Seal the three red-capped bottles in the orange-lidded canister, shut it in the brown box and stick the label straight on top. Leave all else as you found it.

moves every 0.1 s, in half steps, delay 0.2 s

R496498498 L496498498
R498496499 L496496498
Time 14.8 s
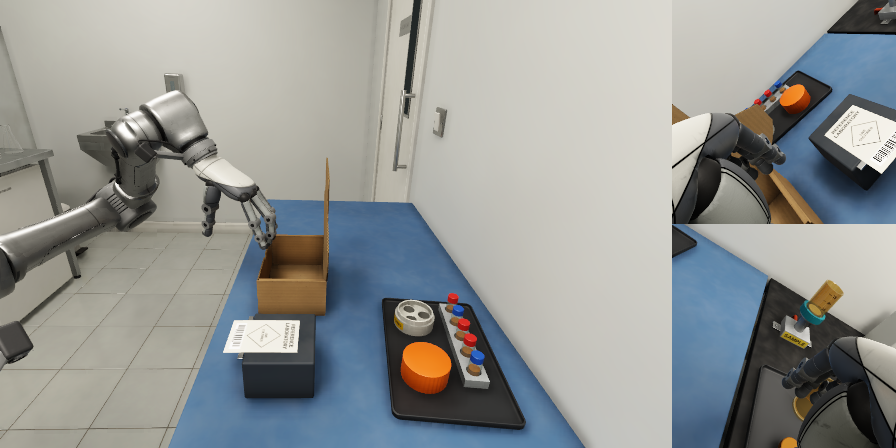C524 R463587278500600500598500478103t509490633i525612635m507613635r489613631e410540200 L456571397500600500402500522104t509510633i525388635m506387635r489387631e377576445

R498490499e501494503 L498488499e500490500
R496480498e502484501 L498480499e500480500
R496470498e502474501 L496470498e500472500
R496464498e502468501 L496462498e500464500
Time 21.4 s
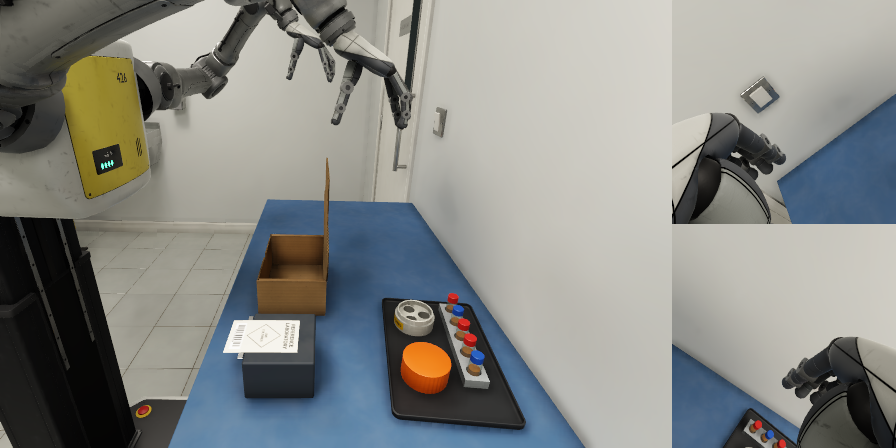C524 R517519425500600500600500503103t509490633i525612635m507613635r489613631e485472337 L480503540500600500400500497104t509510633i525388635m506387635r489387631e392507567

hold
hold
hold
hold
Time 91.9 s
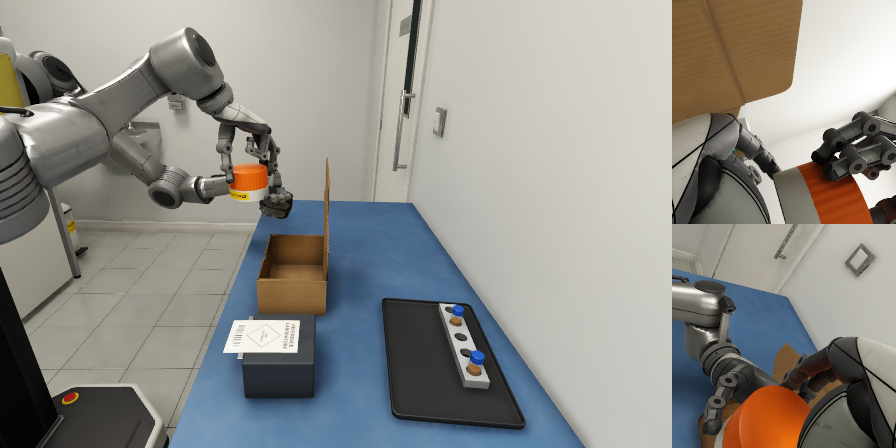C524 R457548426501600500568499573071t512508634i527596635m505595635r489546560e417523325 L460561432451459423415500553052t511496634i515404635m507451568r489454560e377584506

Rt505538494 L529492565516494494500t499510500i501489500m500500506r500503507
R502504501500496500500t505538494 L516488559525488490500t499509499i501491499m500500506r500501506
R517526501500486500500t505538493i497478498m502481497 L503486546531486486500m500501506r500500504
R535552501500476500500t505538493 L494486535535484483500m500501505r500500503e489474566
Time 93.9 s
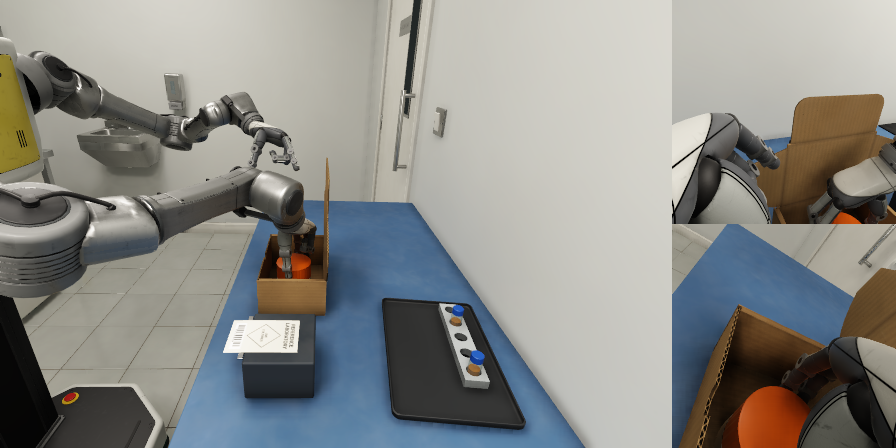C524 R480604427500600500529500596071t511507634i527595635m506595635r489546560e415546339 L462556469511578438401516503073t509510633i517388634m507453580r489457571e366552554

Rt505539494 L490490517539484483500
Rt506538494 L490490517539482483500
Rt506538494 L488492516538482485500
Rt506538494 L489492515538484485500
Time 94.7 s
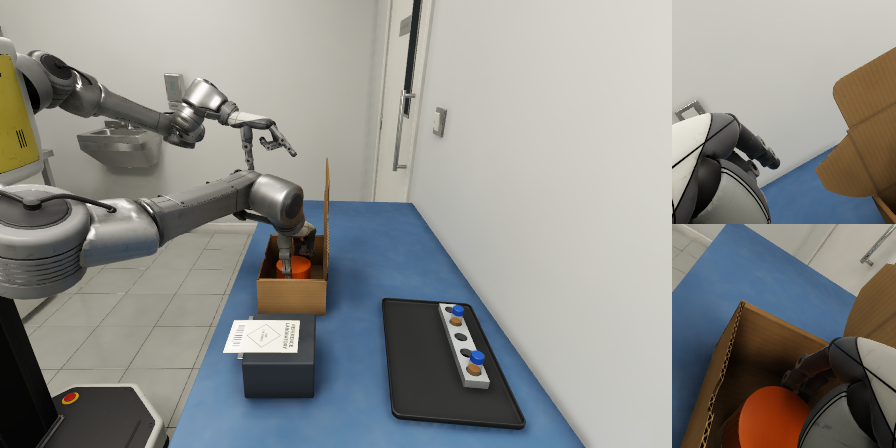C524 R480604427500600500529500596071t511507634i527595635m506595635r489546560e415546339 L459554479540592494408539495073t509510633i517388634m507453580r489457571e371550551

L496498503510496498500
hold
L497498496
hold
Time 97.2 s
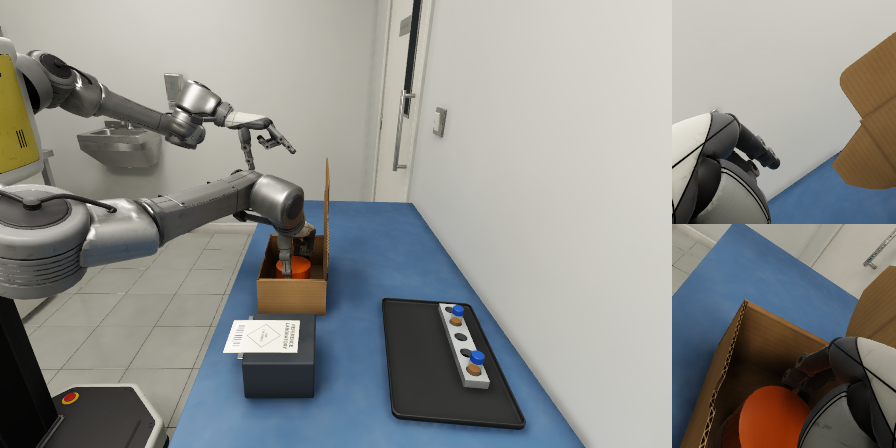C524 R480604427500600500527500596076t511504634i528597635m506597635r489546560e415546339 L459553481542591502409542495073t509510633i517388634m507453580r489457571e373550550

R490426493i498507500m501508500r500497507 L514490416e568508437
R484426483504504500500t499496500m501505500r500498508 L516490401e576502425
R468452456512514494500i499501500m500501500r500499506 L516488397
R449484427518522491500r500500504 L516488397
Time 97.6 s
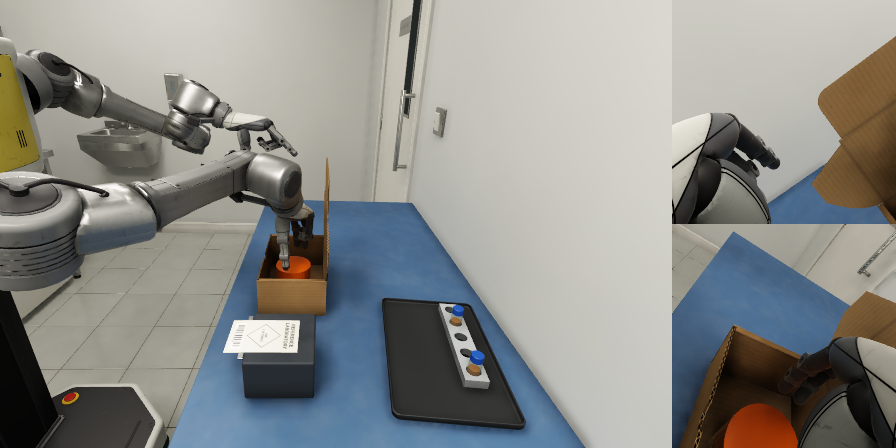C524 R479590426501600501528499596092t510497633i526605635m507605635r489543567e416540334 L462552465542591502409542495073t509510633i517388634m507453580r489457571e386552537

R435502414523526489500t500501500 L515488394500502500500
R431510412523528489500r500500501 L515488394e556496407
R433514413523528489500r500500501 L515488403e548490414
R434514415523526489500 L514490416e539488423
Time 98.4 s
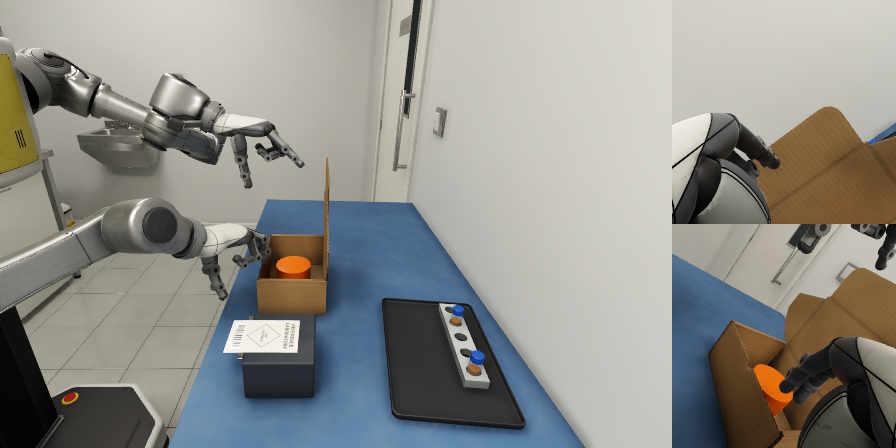C524 R455591393523593527557464574091t510498634i526605635m507604635r489543571e374561293 L469549427542591502409542496073t509510633i517388634m507453580r489457571e406550503

R481506480506508496500 L498500504
hold
hold
hold
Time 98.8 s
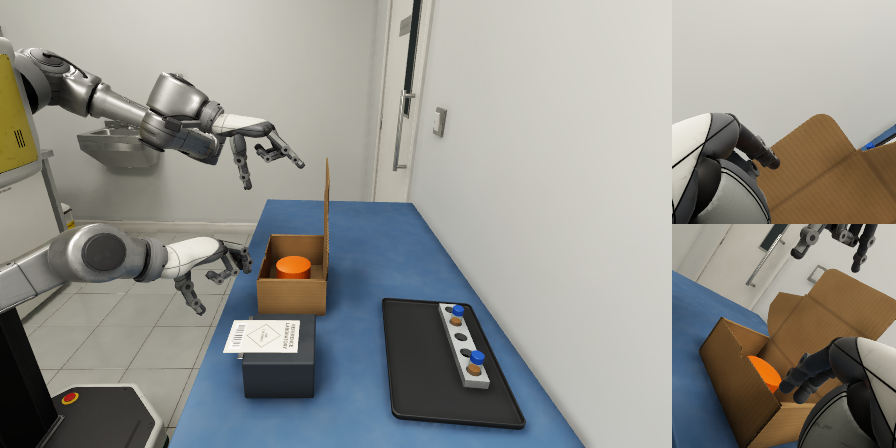C524 R450592388528591531561459567091t510498634i526605635m507604635r489543571e363566290 L470549426542591502409542496073t509510633i517388634m507453580r489457571e407550503

hold
hold
R496498503 L496498505
R497500505 L497498507
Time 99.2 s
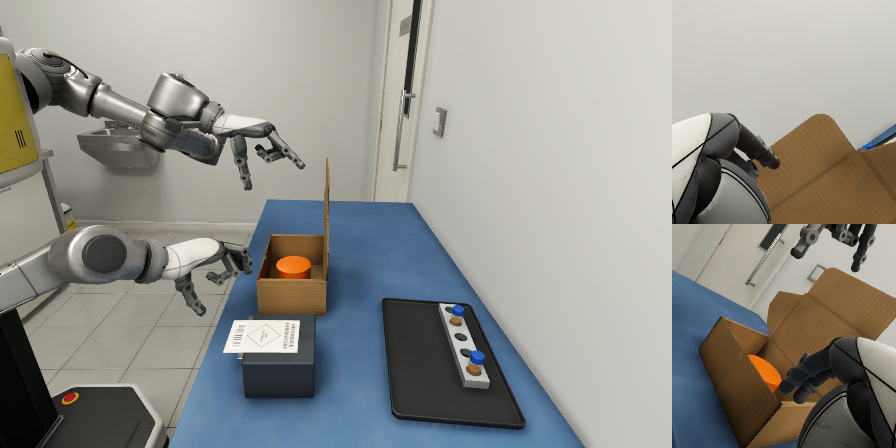C524 R451592387528591530561459567091t510498634i526605635m507604635r489543571e363566290 L470549426542591502409542496073t509510633i517388634m507453580r489457571e407550502

hold
hold
hold
hold
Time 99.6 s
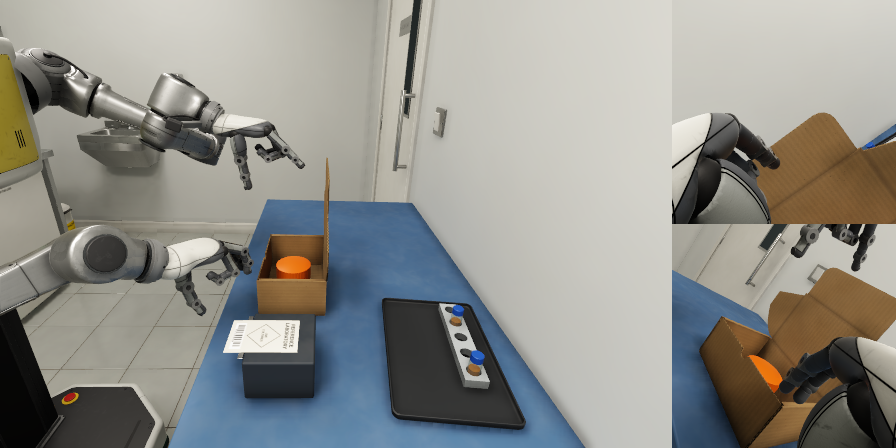C524 R451593388528591530561459568091t510498634i526605635m507604635r489543571e363566290 L470549426542591502409542496073t509510633i517388634m507453580r489457571e407550503

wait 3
Lt501493502i500495498m500500503
Lt505465505i503482492m499497522r500501511
Lt512427497i507472485m497459553r498485543
Lt518403474i510468478m497402540r494435557
Lt516421466i509474478m499392509r492391523
Lm501427481
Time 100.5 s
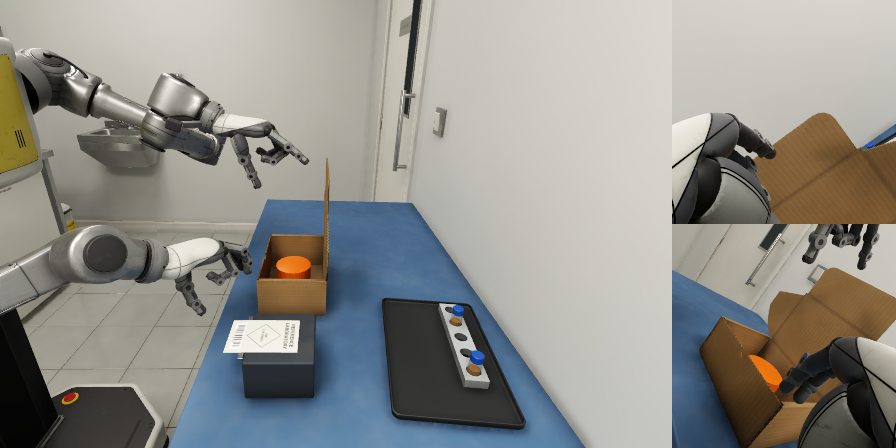C524 R451593388528591530561459568091t510498634i526605635m507604635r489543571e363566290 L470549426542591502409542496044t517460637i521366624m504435623r488453601e407550503

Li502494493r498453479
Lt502493492i501498498m501490490r500487489
Lt501496496r500493493
Rt501506502i500505499m500502500
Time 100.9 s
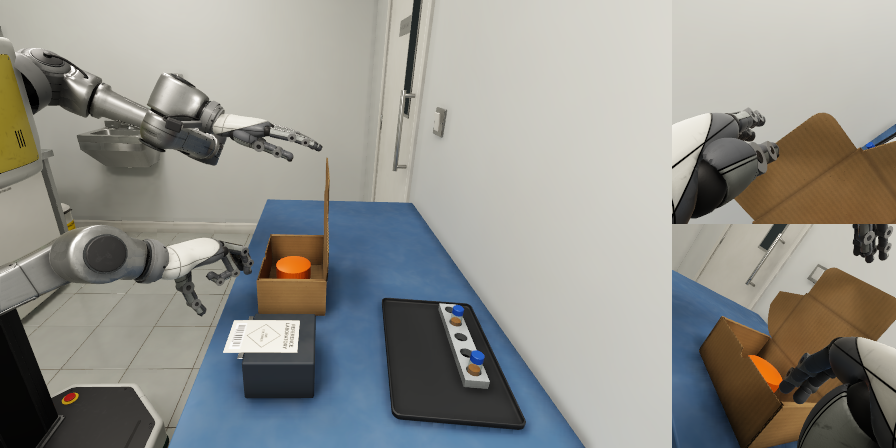C524 R451593388528591530561459568091t510498634i526605635m507604635r489543571e363566290 L470549426542591502409542496039t530399605i528346605m504340616r481349611e407550503

Rt505530504i501519493m500514500r500499511
Rt511563497i502534484m499533495r498515543 Lm500499499
Rt516585478i502539476m499544487r494565556
Rt515575467i502527480m498543477r492610522
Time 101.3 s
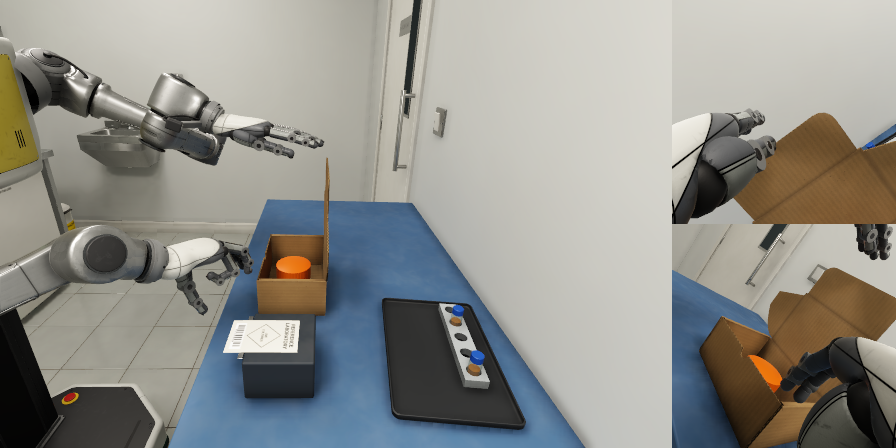C524 R451593388528591530561459568084t512515637i526617631m507613635r489542578e363566290 L470549426542591502409542496039t530396601i529345605m505335611r481344605e407550503

Ri501514488m499523485r494597489
Ri501507492m499511490
Rt502507493m500506494r500512489
Rt501505495r500503497
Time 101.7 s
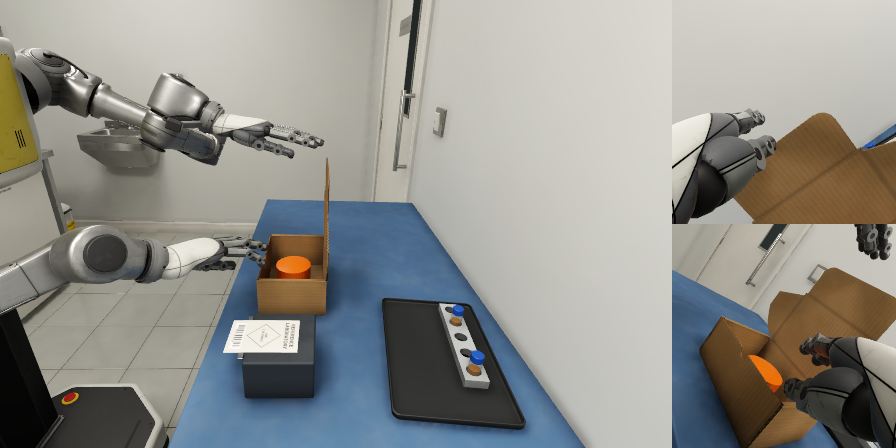C524 R451593388528591530561459568041t529598608i529652608m505660615r481650612e363566290 L470549426542591502409542496040t530396601i529345605m505334610r481344605e407550503

R500512504
R503532508
R506544512 L518508504
R507548514 L546520506
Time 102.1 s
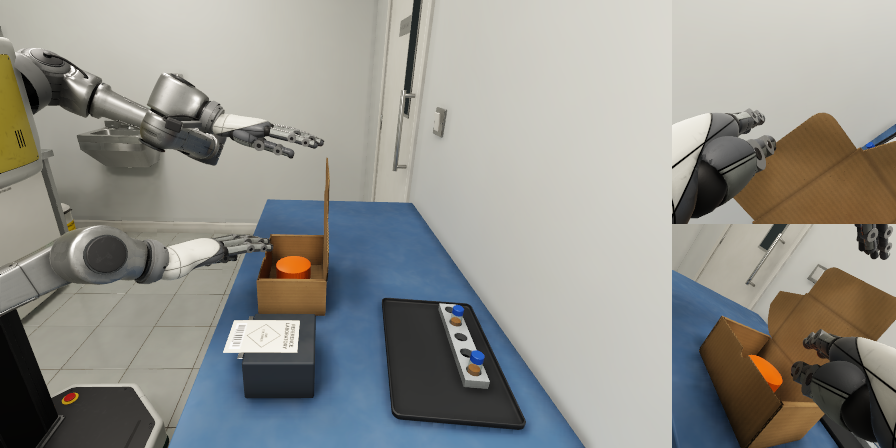C524 R451595388528591530561459568039t530604602i529655605m505665610r481657605e363568292 L469549426542591502409542496040t530396601i529345605m505334610r481344605e407550503

R506544512 L561532507
R505536509498500499500 L559540506499498497500e497504501
R503532508 L541540506
R501530507 L522532506
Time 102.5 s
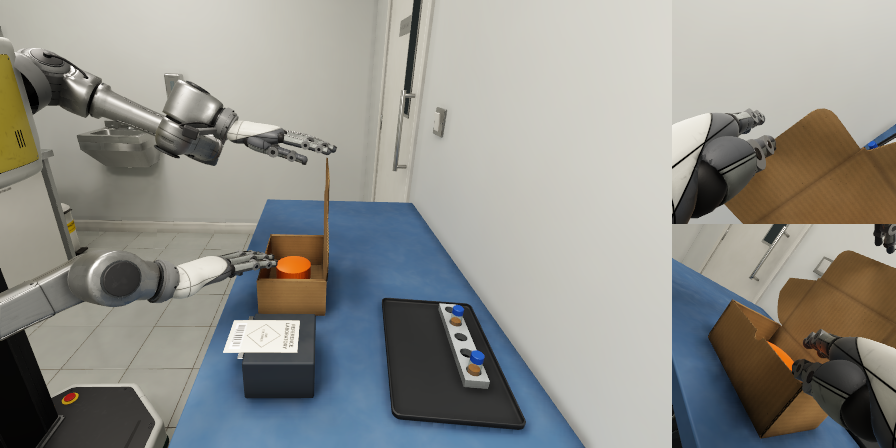C524 R453605390528591530561459568039t530605601i529655605m505666610r481657605e362573296 L480554427541591502409542496040t530396601i529345605m505334610r481344605e406550503

R501528507500500500500 L504526502499500497500
R502528505 L493518501499502493500
R500520504 L486518502499500488500i500501501
Ri500499501r500499501 L486520502501500485500i500501501
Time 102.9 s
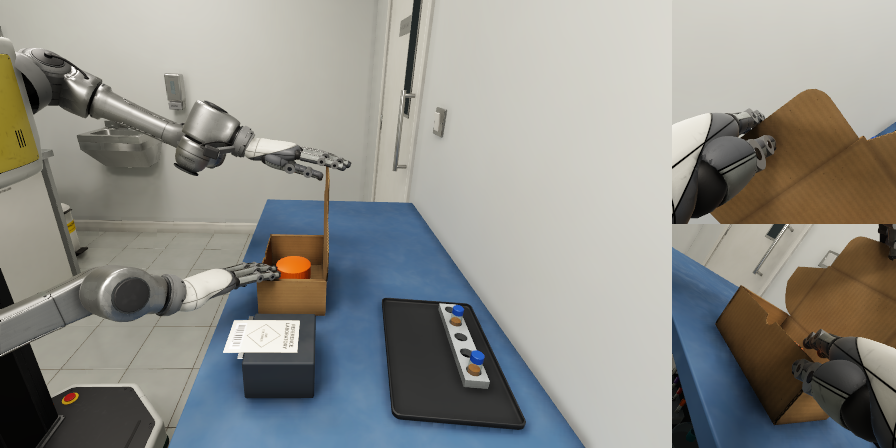C524 R454611391528591530561459568039t530605601i529655604m505666610r481658604e362576298 L484561427543590502410544495040t530396601i529344604m505334610r481344605e405553503

Ri500499502r500496504 L486524502501500479500i500502502
Rr500495506 L486530502501500474500
Rr500495506 L484534501502500472500e476532513
Ri500497504r500496505 L486538502502500472500i500504504r500502503e477530511
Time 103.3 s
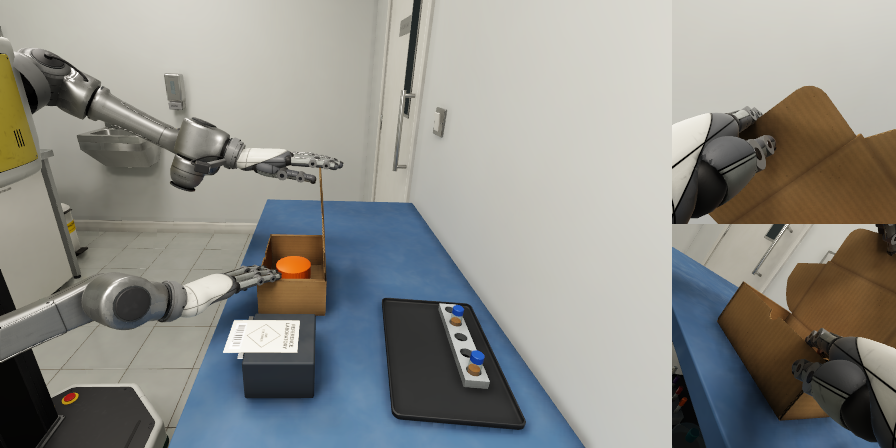C524 R454613392529591531561458567040t530605601i529657602m505666610r481660601e361577299 L481564427557582503418557495041t530395601i529343602m505334610r481342603e400560505

Ri501497504r500494507 L488542503500500476500r500503504e476530508
L488546501501500479500m499502503
Ri501498503r500494507 L492552503501500483500i501506507m499503504r500506507
Rr501493508 L496556503501500485500i501505507m500504504
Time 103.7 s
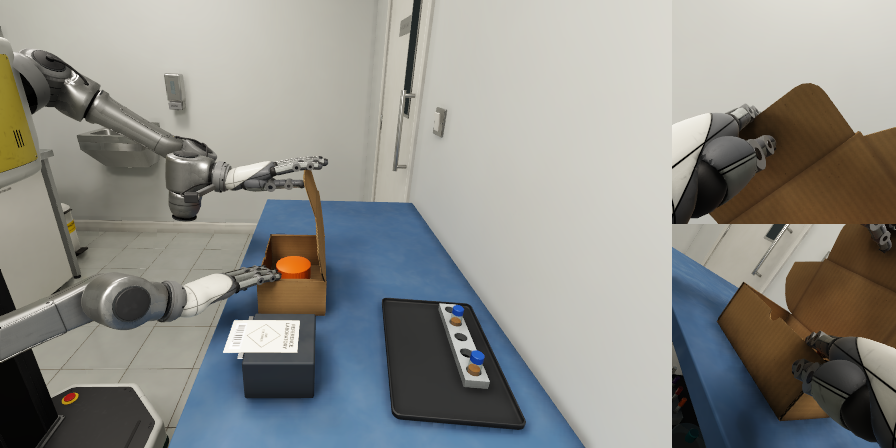C524 R454613392529591531561458567040t530605601i528657603m505666610r480659602e361577299 L478568427574567504433574496042t530395601i529343601m505332607r481340600e396566507

Ri501497503 L497552501500502487500i501502504m500502502r500506506
Ri501496505 L495546502500502487500i501503504m500502502r500504504
Ri501496504r500492509 L497542501500502487500i501503504m500499500e489512495
Rr500492509 L502542501500500487500i501503503r500502503e495510491
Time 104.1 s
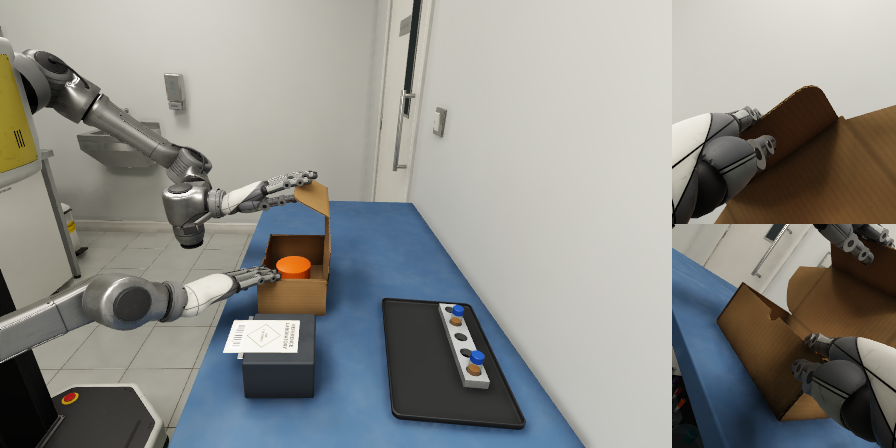C524 R454613392529590531560457567040t530605601i529656603m505666610r481659602e361577299 L477578427582557504444583497040t530395601i529344604m504335610r481346607e391571507

Ri501496504r500492509 L505542503501500489500m500499499r500501502
Ri501497502r501492509 L509538504502500492500i500503503m500499498r500497497
Ri501497502 L504510502500500500500m500498497
Ri501498501 L491474500500500509500m500498498r500496496
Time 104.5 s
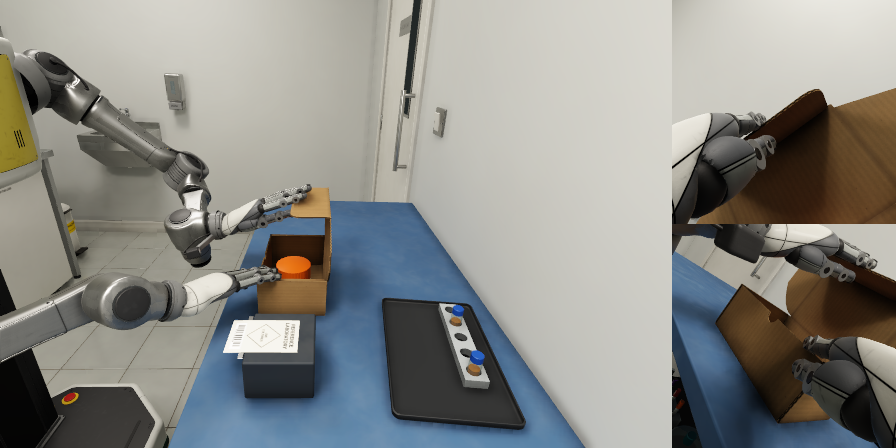C524 R454612392530590532560457567039t530605601i529655605m505666610r481657604e361577299 L478586427588548504452588497038t530395601i529348609m504335611r481348610e390574505

Ri501499500 L486448502499500515500i500499497m500497497
Ri501500499r500492509 L486440502498500519500i500498496e512480512
R497500501i502500498 L489436504499500521500i500497495m500498497r500499498e518472513
R497488501i502501497r501492508 L489434508500500522500i500496494e518472513
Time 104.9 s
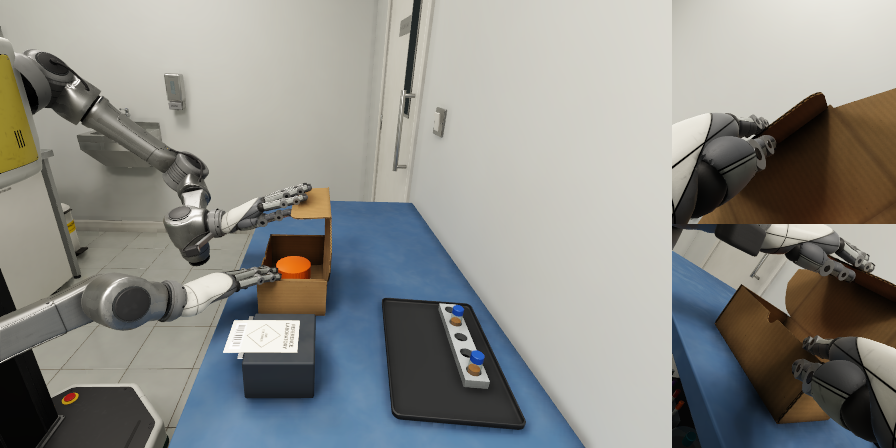C524 R454612392530590532560456567039t530605601i529655605m505666610r481657605e361577299 L476580427584554504446584497037t530395601i529350611m504334610r481343605e391572507

R497470496i502502495r501491508 L485448537501506525500i500495492m500498497r500499499e504470546
R498452490i500504493r501492507 L473466576501514525500i500495494m500498498r500501501e481462595
R508442470496506503500i499502496 L465482601501520525500i500497496e463452624
R522442440496512503500i498499502r499505495 L463486606501522525500i500499499e452440628
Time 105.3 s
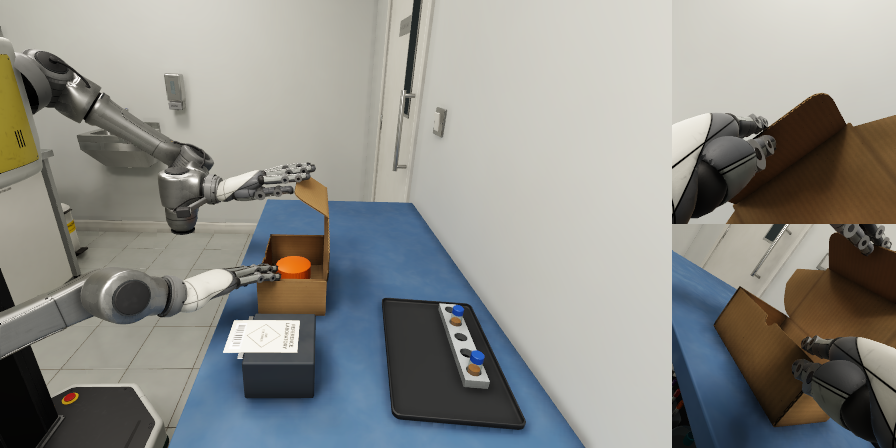C524 R454608391528591531561458567039t530605601i531655604m505666610r482649612e363573296 L474570432573568501432573500038t530395601i529347607m504335611r481342604e391565518

R534446419498514504500r499508493 L469490603501522525500m500499498e448428624
R538448412498514504500r499507493 L474496601501520525500m500500499e443416615
R543452414498516504500r500504496 L492508600502520523500m500501501
R549452419497518501500 L513518599502520519500
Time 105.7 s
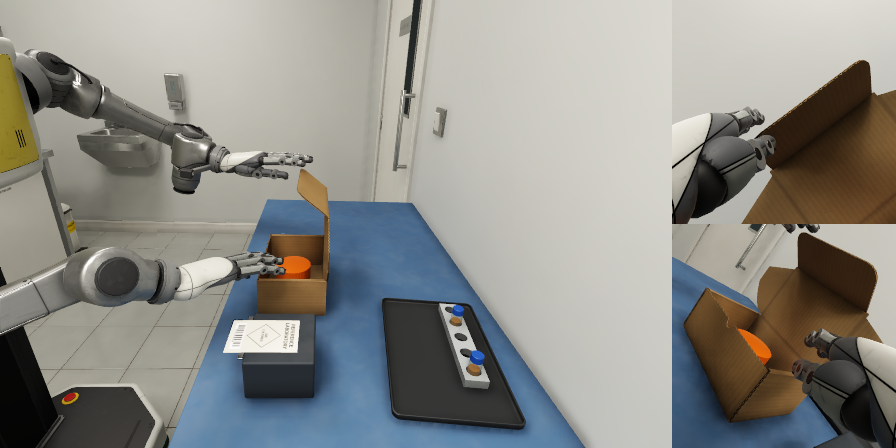C524 R460596377529592527567461563039t530605601i529655604m505666610r481654608e364562287 L466568454559580491421559513040t530395601i529345605m504333609r481344605e379550545

R567466439497518501500 L530530596504518515500
R587484462497516501500 L538538591503516512500
R602498486498514499500 L544542590503514512500
R606506506498512499500 L545542588503514512500
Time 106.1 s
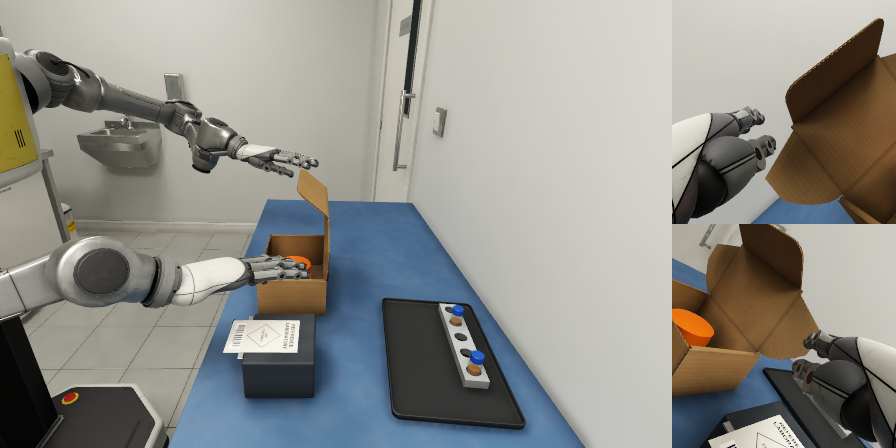C524 R473588362530593522575463554039t530605601i529655604m505666610r481657605e369555286 L469573474546588486416548526040t530395601i529345605m504334610r481344605e369536558

R597506524498510499500 L554540572504514511500e520458501
R587502537499506497500 L568540552503512508500e547466480
R570500540 L577534519502508505500e565484462
R549500537 L576524485
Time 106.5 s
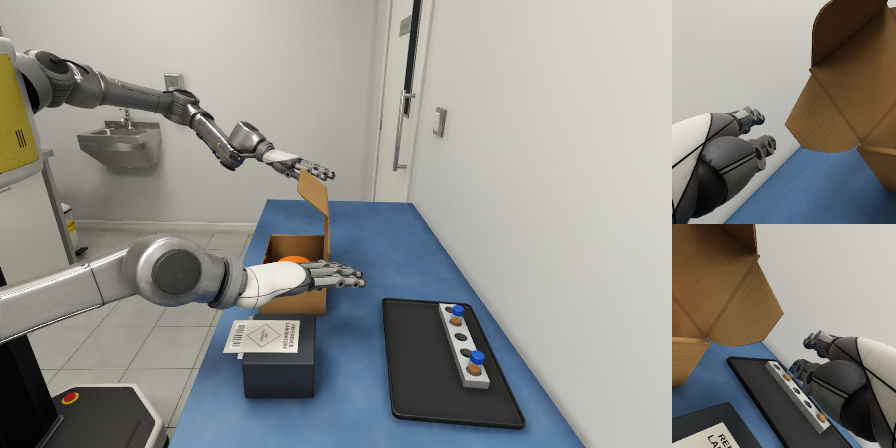C524 R495589364531593519580464548039t530605601i529655604m505666610r481657605e385557298 L480583491536592484416539536040t530395601i529345605m504334610r481344605e373528559

R526500524 L564516468
L548510470
R496498503 L526504479501500498500
hold
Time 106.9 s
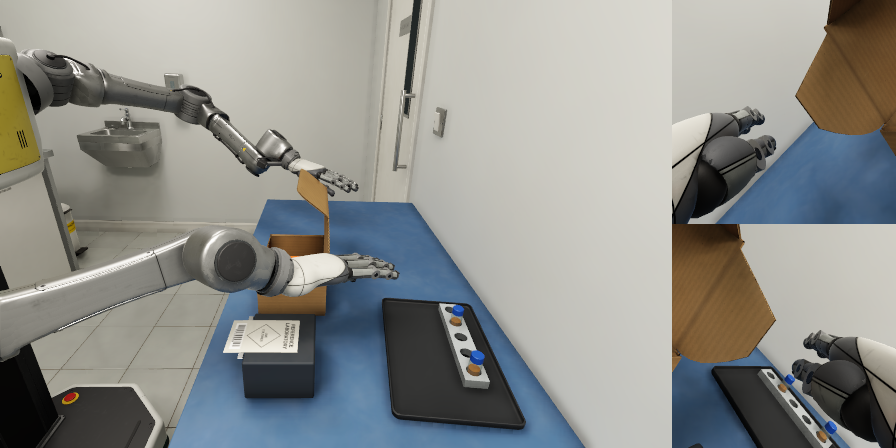C524 R505590370532593519580463548039t530605601i529655604m505666610r481657605e391557305 L496589489533593483416537539040t530395601i529345605m504334610r481344605e385529550

hold
hold
L498500499
hold
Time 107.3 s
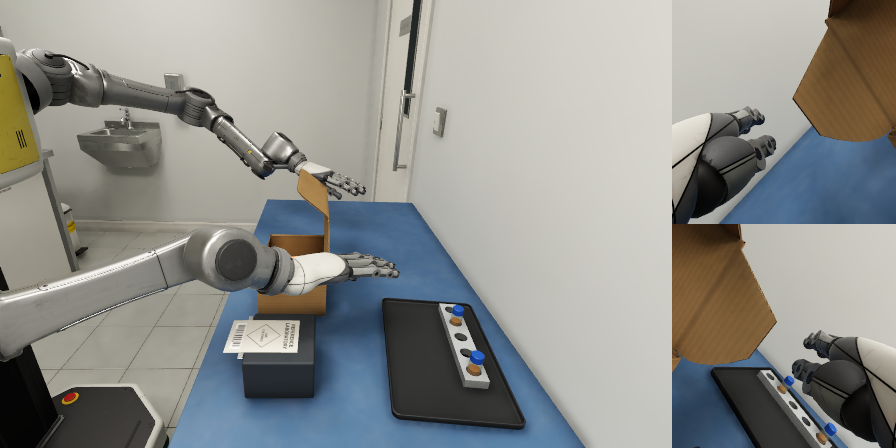C524 R504589370532593519579463548039t530605601i529655604m505666610r481657605e391557305 L498589488534593483416538539040t530395601i529345605m504334610r481344605e386530549

R498498499
R499498497 L499500497
L500500496
hold
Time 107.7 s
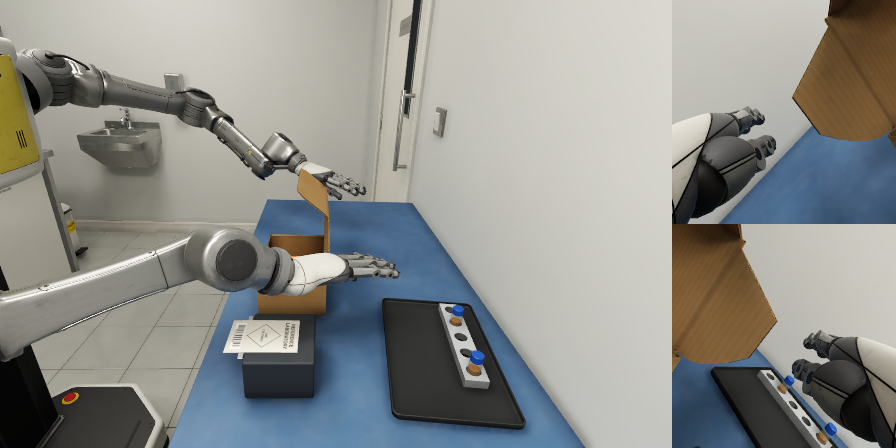C524 R504590370532593519579463548039t530605601i529655604m505666610r481657605e391557305 L498589488534593484416538539040t530395601i529345605m504334610r481344605e386530548

R496498498 L496498498
hold
R496498505 L496498494
R495498524 L499498475
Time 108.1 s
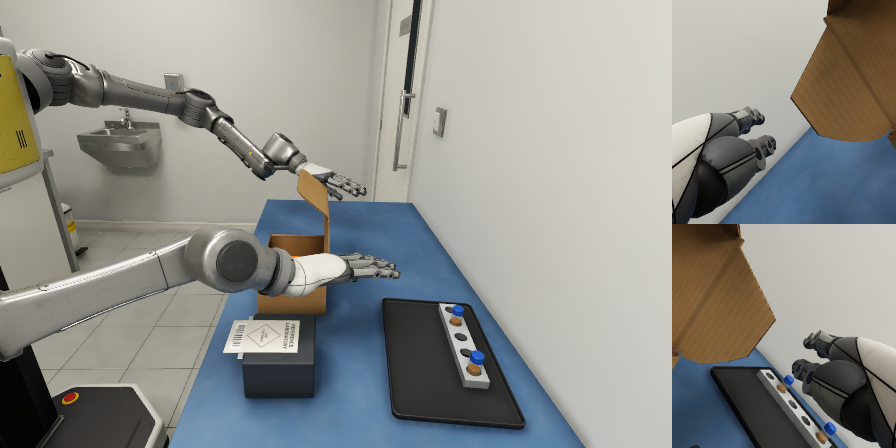C524 R504590369532593519579463548039t530605601i529655604m505666610r481657605e391557305 L498590487534593484416538539040t530395601i529345605m504334610r481344605e386530548

R493498543502502501500 L498498457
R488498548 L493498455
R481498540 L486496464502500501500
R472496522 L475496479
